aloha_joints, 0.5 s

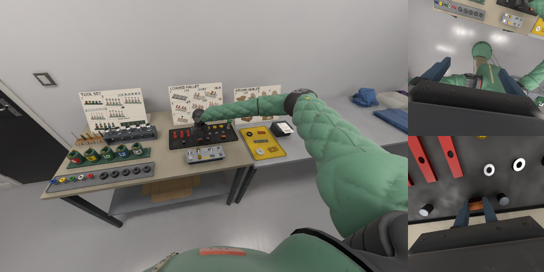R joints 81 31 -108 89 -99 67 -123, 807 -103 26, 0 0 -100, 8 -100 0, 29. L joints 161 54 -105 112 -34 113 -116, 420 263 870, 0 0 -100, 0 -100 0, 110. Torso joints 829. Base. Head -10 45. Camera 143 -12 740, 69 -12 -71, -17 -98 0
[2.812, 0.934, -1.840, 1.950, -0.601, 1.968, -2.018, 1.00, 1.407, 0.534, -1.884, 1.549, -1.720, 1.176, -2.153, 0.26, 0.829, 0.000, 0.000, 0.000, -0.175, 0.784]

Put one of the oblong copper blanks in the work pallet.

[2.813, 0.933, -1.839, 1.950, -0.599, 1.968, -2.016, 1.00, 1.458, 0.657, -1.889, 1.774, -1.751, 1.215, -2.014, 0.00, 0.829, 0.000, 0.000, -0.001, -0.175, 0.784]
